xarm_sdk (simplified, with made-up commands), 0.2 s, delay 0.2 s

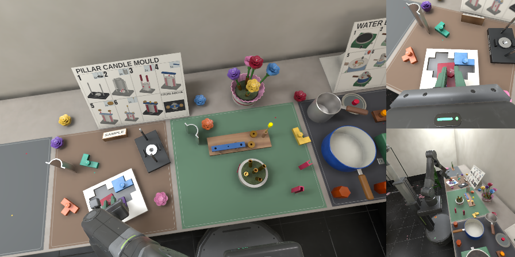R 385 499 900, 57 27 -78, 43 -90 0, 17. Base. Camera 276 182 1775, 36 -1 -93, -14 -99 -4
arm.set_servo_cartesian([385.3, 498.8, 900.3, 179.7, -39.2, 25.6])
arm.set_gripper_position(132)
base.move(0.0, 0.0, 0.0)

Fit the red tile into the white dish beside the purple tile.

arm.set_servo_cartesian([391.6, 549.6, 892.5, 179.2, -49.8, 19.2])
arm.set_gripper_position(1)
base.move(0.0, 0.1, 0.0)
